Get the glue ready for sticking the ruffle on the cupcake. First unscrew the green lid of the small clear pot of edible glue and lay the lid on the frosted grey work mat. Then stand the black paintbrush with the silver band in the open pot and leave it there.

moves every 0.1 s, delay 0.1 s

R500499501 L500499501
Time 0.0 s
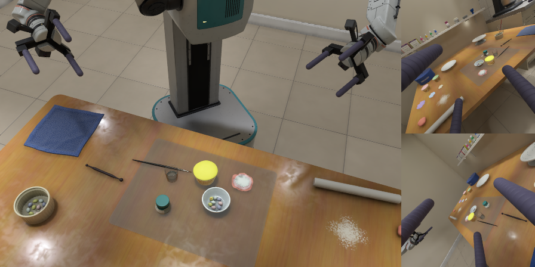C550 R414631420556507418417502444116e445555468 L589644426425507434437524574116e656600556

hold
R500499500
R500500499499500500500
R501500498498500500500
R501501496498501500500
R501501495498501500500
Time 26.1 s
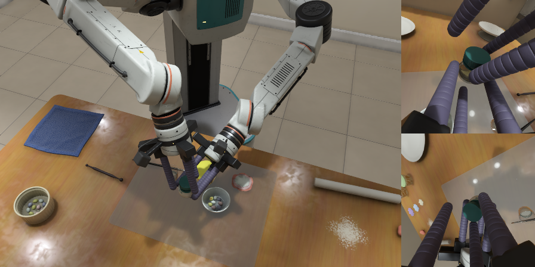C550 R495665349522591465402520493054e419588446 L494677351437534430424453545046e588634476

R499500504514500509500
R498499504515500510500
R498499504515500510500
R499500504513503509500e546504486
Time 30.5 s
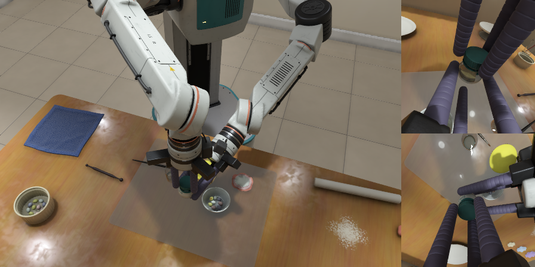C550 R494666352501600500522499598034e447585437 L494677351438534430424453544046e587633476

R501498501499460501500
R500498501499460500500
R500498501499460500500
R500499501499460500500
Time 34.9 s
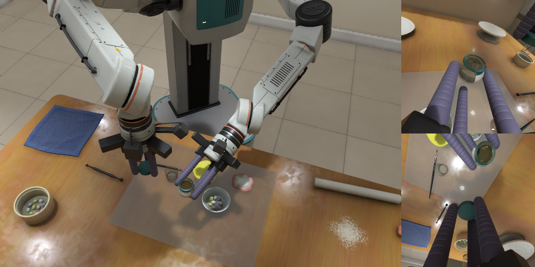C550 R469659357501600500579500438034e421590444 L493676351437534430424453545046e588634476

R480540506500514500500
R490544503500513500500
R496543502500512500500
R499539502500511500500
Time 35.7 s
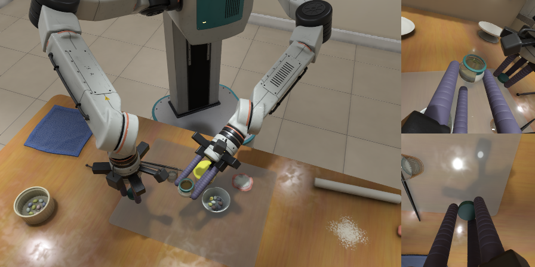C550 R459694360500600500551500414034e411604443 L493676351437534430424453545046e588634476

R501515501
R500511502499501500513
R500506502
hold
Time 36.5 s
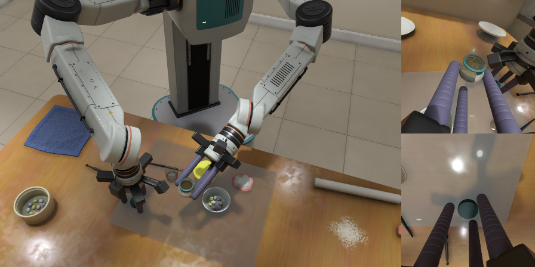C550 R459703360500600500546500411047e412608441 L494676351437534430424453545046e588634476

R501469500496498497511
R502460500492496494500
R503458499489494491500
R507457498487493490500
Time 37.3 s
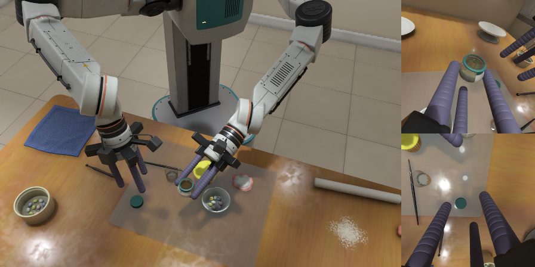C550 R464674357523594475555467423058e395609455 L493676351437534430424453545046e588634476

R536471494487493490500
R539476494487492489500
R540479494486492489500
R539484494487493490500
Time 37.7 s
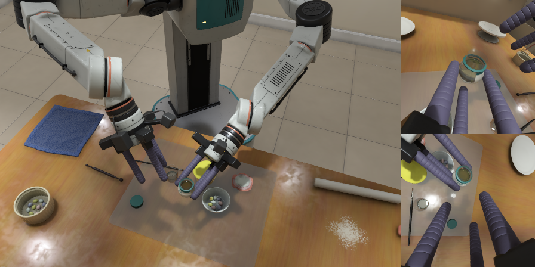C550 R480661354540583461556444438058e393611456 L494676351437534430424453545046e588634476

R536491494488494491500
R527503494492496494500
R517514495
R509516496
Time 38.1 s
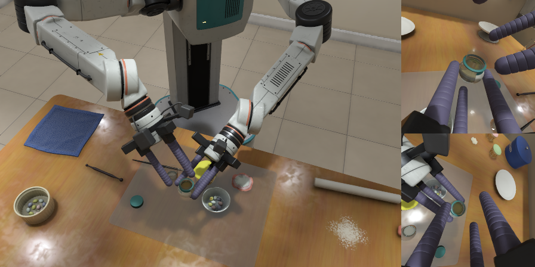C550 R494658351553570453553429453058e394612454 L494676351437534430424453545046e588634476

R505513498500500499500
R502507500
hold
hold
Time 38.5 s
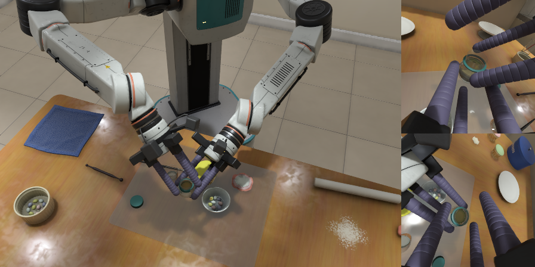C550 R497664349554570453552428454058e396613452 L493676351437534430424453545046e588634476

R501498502500500500474
hold
hold
hold
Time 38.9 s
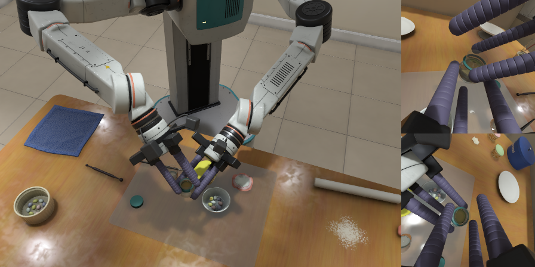C550 R497664349554570453552428454035e396613452 L494676351437534430424453545046e588634476

hold
hold
L500498502500500500521
hold
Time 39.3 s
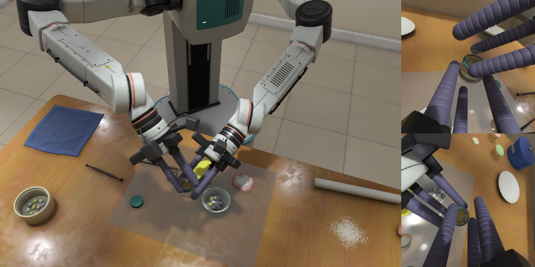C550 R497664349554570453552428454035e396613452 L494676351437534430424453545046e588634476

hold
hold
hold
hold
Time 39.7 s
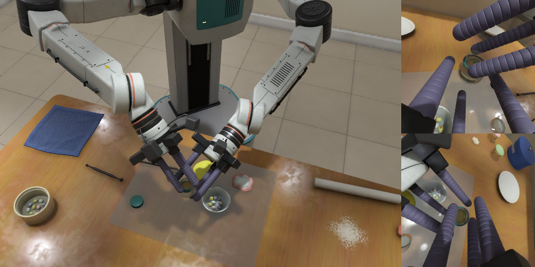C550 R497664349554570453552428454035e396613452 L494676351437534430424453545067e588634476

L505499508
L514500518
L522499525
L524497529
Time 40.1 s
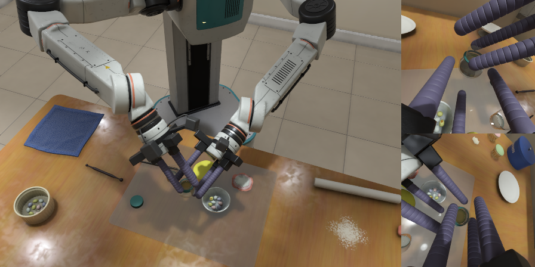C550 R497664349554570453552428454035e396613452 L496677354437534430424453545067e592629477

R498495502 L523496529
R495488503 L520496526
R489488504499504500500 L515496521
R481495505499510500500 L512496517
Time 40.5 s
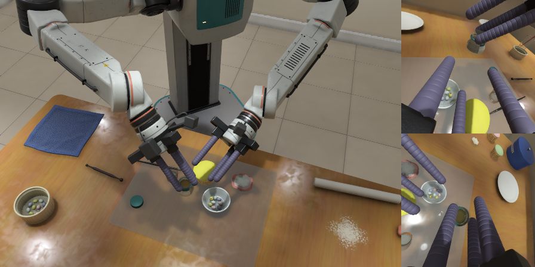C550 R496662349554570453552428454035e395613453 L507676365437534430424453545067e601613482

R476504506500514500500 L508497512
R476510506501516500500 L503498506
R480515504500517501500
R484518503500517501500
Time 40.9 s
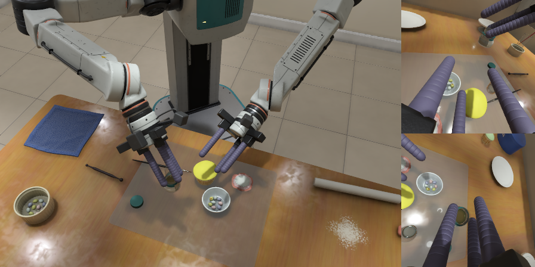C550 R486663351544569443542428445035e390616458 L510675370437534430424453545067e605609484

R489521503500517500500
R492523502500517500500
R494523501500517500500
R495523501500517500500
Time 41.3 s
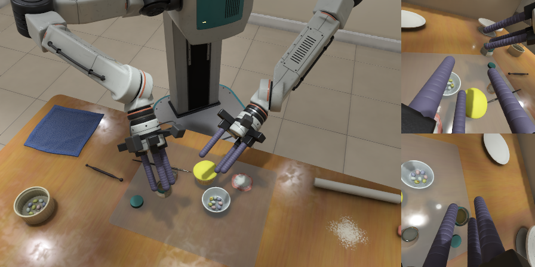C550 R481673352528570434526428436035e389618458 L510675370437534430424453545067e605609484

R497524501500516501500
R498523501500516501500
R498521501500513500500
R499519502
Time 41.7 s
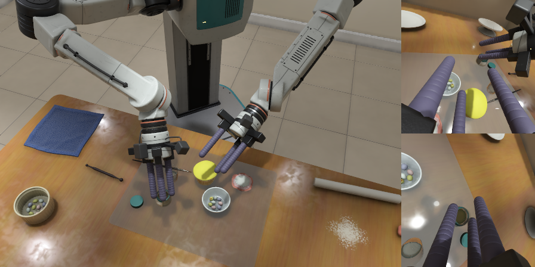C550 R479684351510570429510428431035e395614452 L510675370437534430424453545067e605609484

R499516502
R500511501
R501506501499500500521
hold
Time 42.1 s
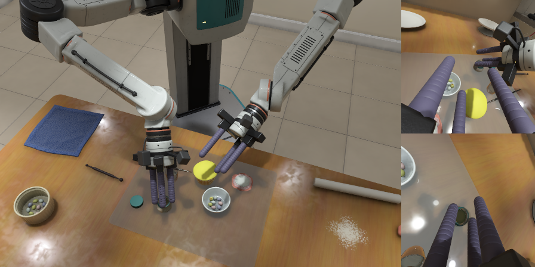C550 R478692351506570429506428431035e398615450 L510675370437534430424453545067e605609484

hold
hold
hold
hold
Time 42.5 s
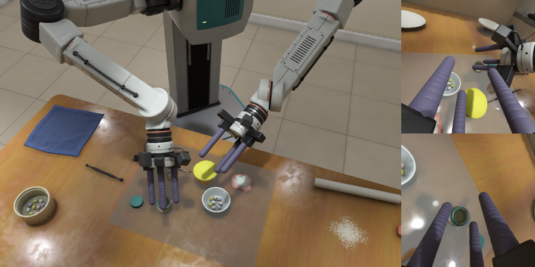C550 R479693352506569428506428431056e398615449 L510675370437534430424453545067e605609484

hold
hold
hold
hold
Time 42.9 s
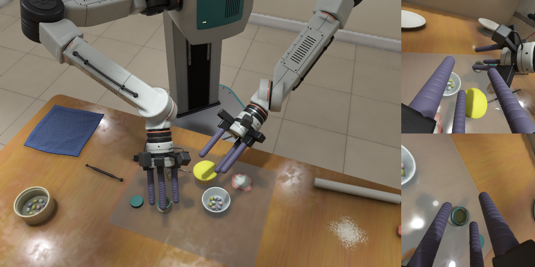C550 R479693352506569428506428431056e398615449 L510675370437534430424453545067e605609484

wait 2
R499488505501502499500 L507499505498502494500
R499478508503505498500 L514500508496505488500
R499478510505509497500 L516499510495506486500
R498484511508513496500 L516500511495506486500
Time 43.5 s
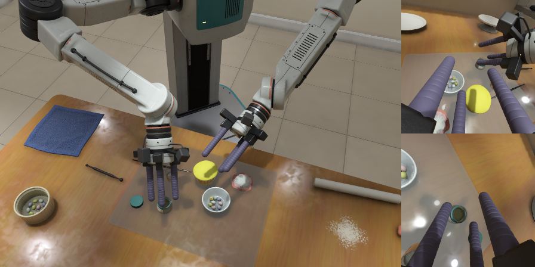C550 R478688353505571429502429429056e397614451 L513675371438538431422461549067e606607486

R497488512509515495500 L516500510496505486500
R496490515508516494469 L515501510496505486534
R495493517508516494500 L515500510495506486500
R496495519509515494500 L516500510496506486500
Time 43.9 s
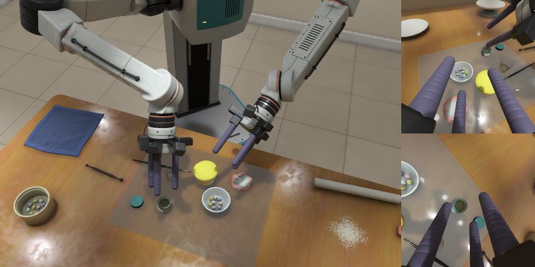C550 R477683358496579438481439423056e399609450 L520676375442546433420482558070e609602489

R496496519509515495500 L516501510496506486500e508497506
R496498519508515495500 L516502509496506486500e503492505
R495499519508515495500 L515503509496505486500e502493504
R495500520509516494500 L515505508495505486500e501493504
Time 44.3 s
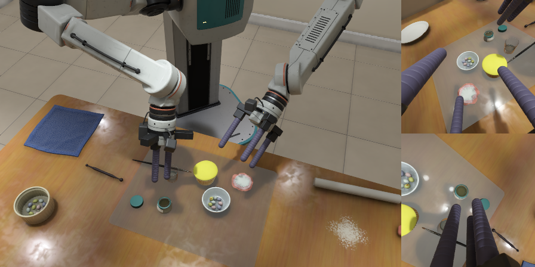C550 R475682366491586451458452423025e400608450 L528677378446554435425504566101e613599492

R496500520509516494500 L513509507495506486500e495492501
R497500519509515495500 L509513505496506486500e486489498
R497500519509515495500 L505516502496505486500e475487494
R496500520508515494500 L501516500496505487500e465485492
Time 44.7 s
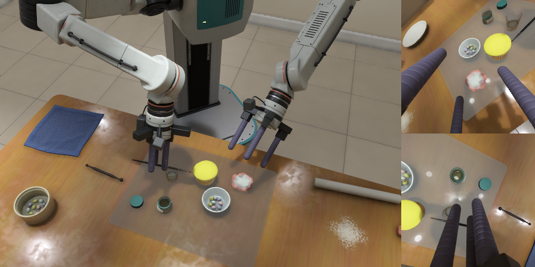C550 R473682374489593465436466431025e399607451 L533681381453560436434524571101e610593494

R496500520508515494500 L499515499496504490500e460485492
R496501520509515495500 L500513499497502492500e461488493
R497503519509515495500 L501508501499501496500e477495495
R498505518509515494500
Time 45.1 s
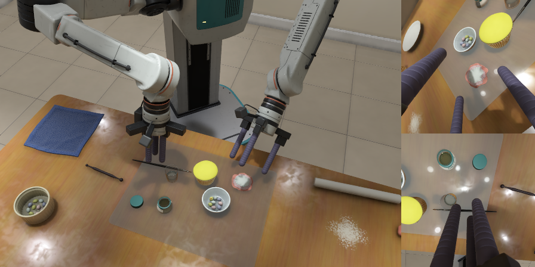C550 R471683383491598480419481444025e397609452 L533688380459564435443538573101e593585491

R499508515508515494500
R500512511508515495500
R500514507507513495500
R501514504506510496500
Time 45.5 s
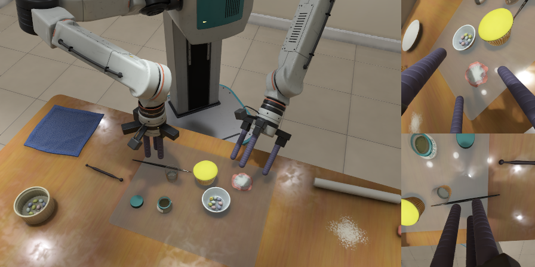C550 R470687389496600494407495464025e396612453 L534689380459564435444538573101e591585491

R501508502503506498500
hold
hold
hold
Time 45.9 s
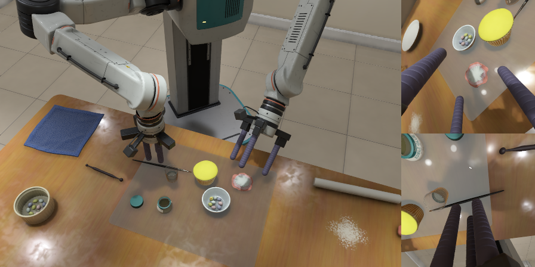C550 R471691390500600500404500473025e396614452 L534689379459564435444538573101e591585491

R500499501
hold
L500500502
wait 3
R501509502 L500510503
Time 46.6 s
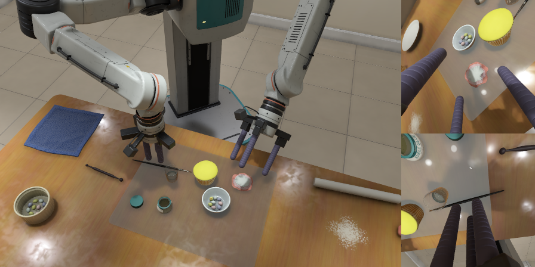C550 R471691390500600500404500473025e396614452 L534689379459564435444538573101e591585491

R501520502 L500520502
R501522501 L499522501
R501518501 L501519501
R501513502500499500500 L501514502
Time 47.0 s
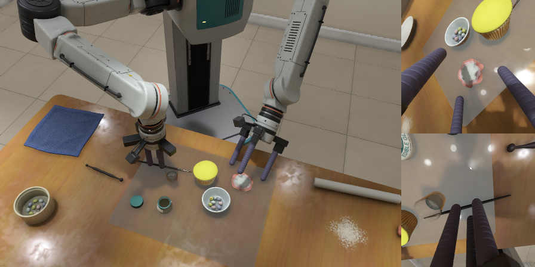C550 R471700390500600500404500473025e396615451 L533696379459564435444538573101e584586488

R501509501 L501516503
R501506499 L501517503
hold
R500501499
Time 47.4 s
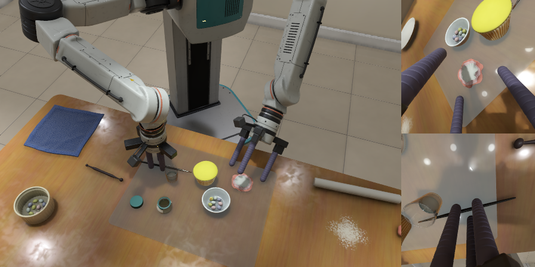C550 R471703390500600500404500472025e397616450 L533696379459563434443539573101e583587487

hold
R500501500
R501500503
R503499508
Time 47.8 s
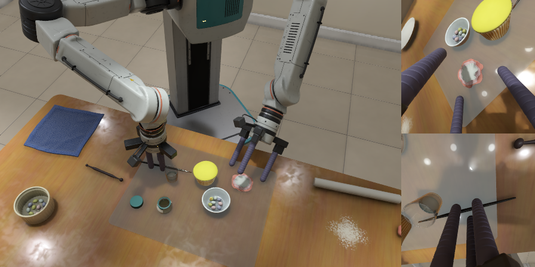C550 R471703390500600500404500472025e397616450 L533696379459563434443539573101e583587487

R503499511
R504499512
R504499514500502500500
R504500517500503500500
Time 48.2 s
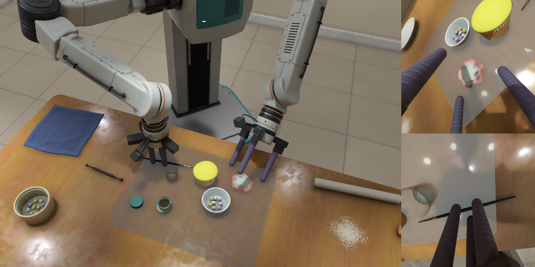C550 R472703395500600500404500472025e396617451 L533696379459563434443539573101e583587487

R505500518501505500500
R506501519501507500500
R507501519500510500500
R508502519501512500500
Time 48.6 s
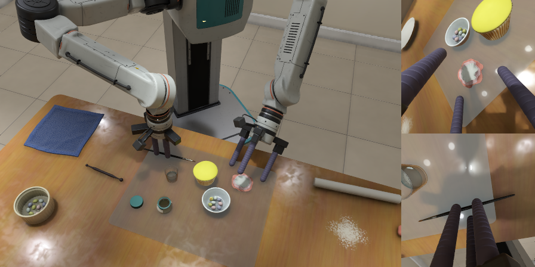C550 R475702403500600499402500481025e393618453 L533696379459563434443539573100e583587487

R509502519501515500500
R510502519501517500500
R511502518501518500500
R511502516501518500500
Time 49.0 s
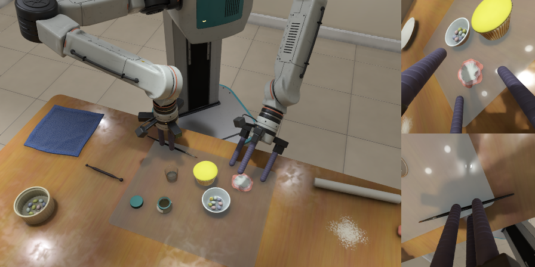C550 R478702411500600500400500505025e393619454 L533696379459563434443539573100e583587487

R511502514500518500500
R512502512500518499500
R512503510501518499500 L501517503
R511501508501518500500
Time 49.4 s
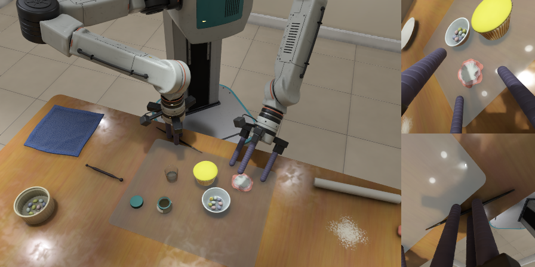C550 R483703417500600500405500532025e394618452 L533696379459563434443539573100e583587487

R510501507500517500500e505502495
R509500505500517500500
R508500503500516499500
R508500502500514499500
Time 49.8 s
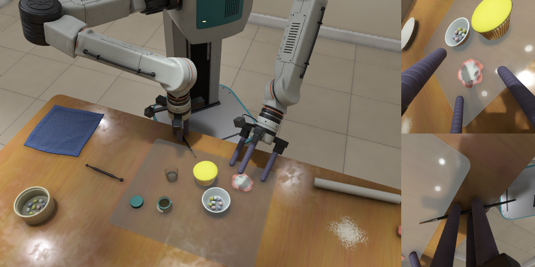C550 R487703420499600500417499556025e397618450 L533696379459563434443539573100e583588487

R508500502500513500500
R508500502500512500500 L501515503
R507500502500510500500 L501505503
R506500501500509500500 L501494503
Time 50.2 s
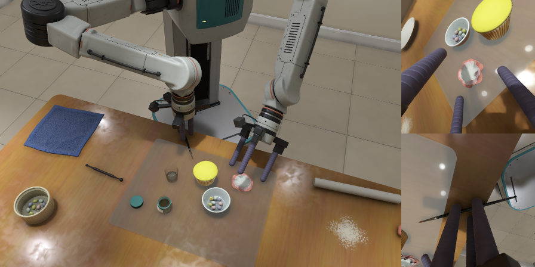C550 R490703420500600500430500571024e399618448 L534696379459563434443539573100e583587487

R505500501500508500500 L501482503
R505500502499507500500 L502472502
R504500502499506499500 L502471503e542505508
R503500501500506499500 L509474504e556516509
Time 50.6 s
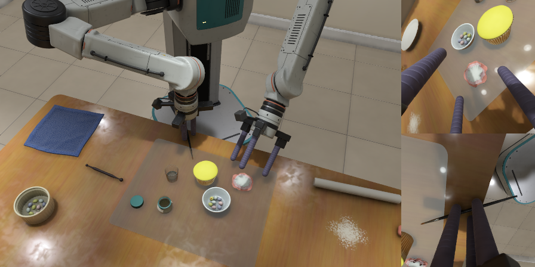C550 R492703421500600500439500579025e400617447 L534688380460564435444538573101e589585490

R503500501500507500500 L517476506e556520511
R504500501500506500500 L521480508
R503500501500505500500 L524485508
R501500501500505500500 L524488508
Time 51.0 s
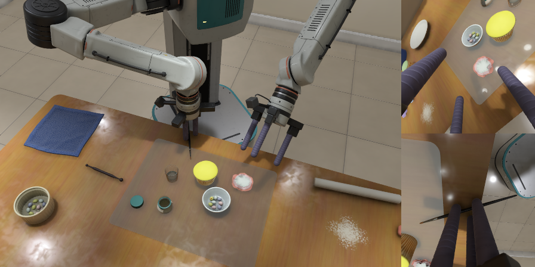C550 R493703421500600500447500585025e401617446 L542679382460564435443538573101e611589496

L523491507
L517493505
L508497503
hold
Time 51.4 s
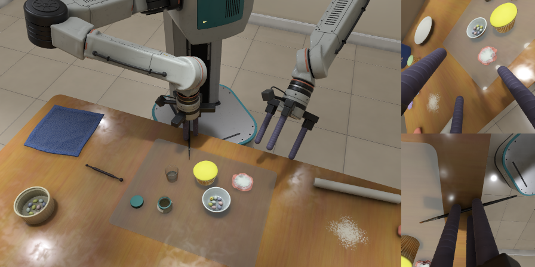C550 R493703421500600500450500586025e401617446 L551675384459564435443538573101e622593502

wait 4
L500499501
hold
L500499501
hold
hold
R498496503497500503500
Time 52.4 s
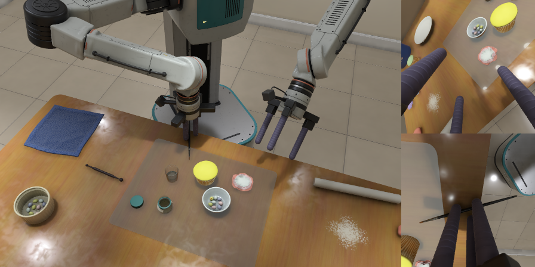C550 R493703421500600500450500586025e401617446 L551675383459564435444538573101e623594502

R496492505494500505496
R498492509492499508500
R500496514490498511500
R501499515489498513500
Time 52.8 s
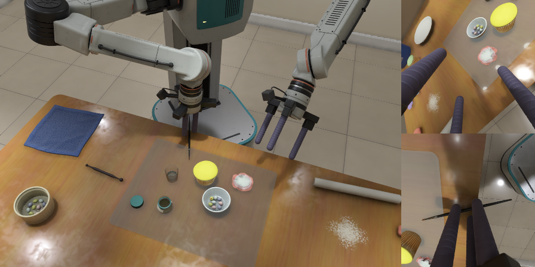C550 R492701423491599491449503586025e403614445 L550675383459564435444538573101e623594502

R501499514488498512500
R500499515489497512500
R500498515489496512500
R500499515489496512500
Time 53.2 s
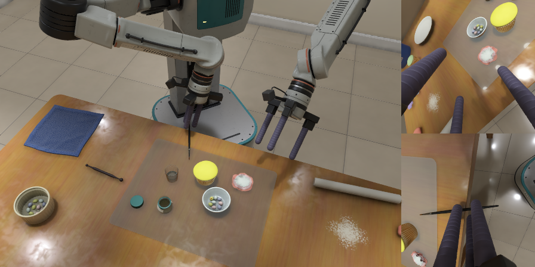C550 R492701430473592473444508582021e417606439 L551675383459564435443538573101e623594502

R500500514489496512500
R497506508490495512500
R494511501491495511500
R494510498492496509500
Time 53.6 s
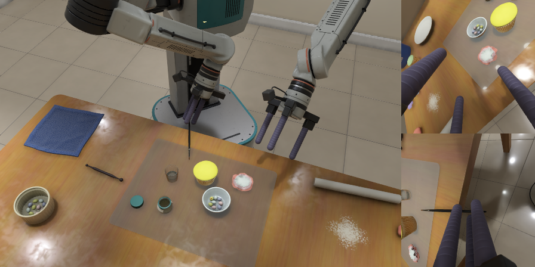C550 R491703434460580456437510577021e438598433 L551675384459564435443538573101e623594502

R496505497494496507500
R498502499
hold
R500499501
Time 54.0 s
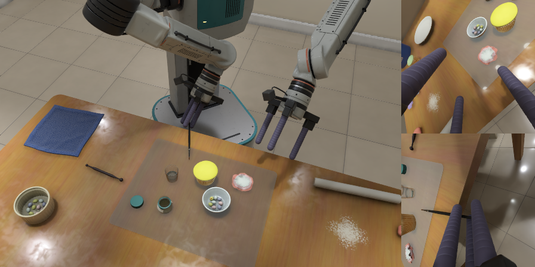C550 R490705432456574449432510573021e449597431 L551675383459564435443538573101e623594502

R500499501500500500487
hold
L500499501
hold
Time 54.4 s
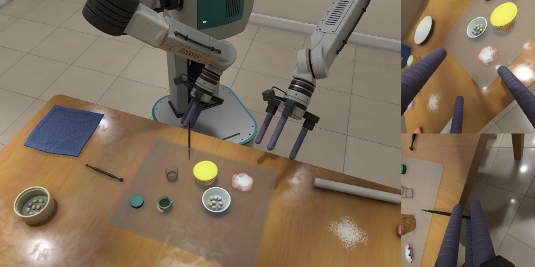C550 R490705432456574449432510573011e449597431 L551675383459564435443538573101e623594502

hold
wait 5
R500500501
hold
hold
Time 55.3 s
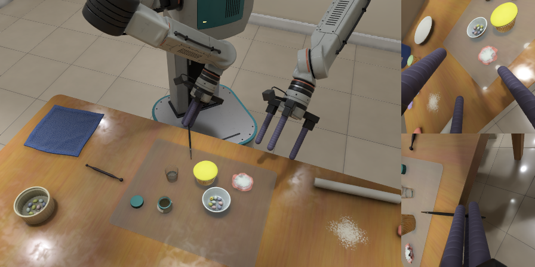C550 R490705433456574449432510573010e449597431 L551675383459564435443538573101e623594502

R499491499501498502500
R498481497503495504500
R497473494506492507500
R495469490508489510500
